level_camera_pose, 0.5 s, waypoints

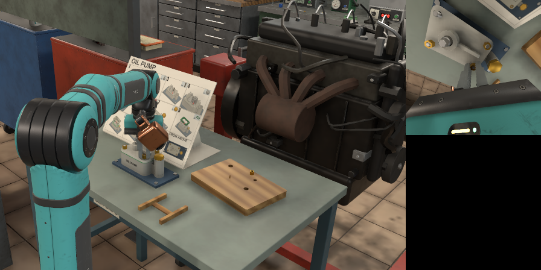R -155 661 1267, 0 100 0, 100 0 1, 12. Camera 1583, 2 42 91, 100 -4 0
R461665567500600500600500501012

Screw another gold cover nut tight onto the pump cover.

R461665567500600500600500503027
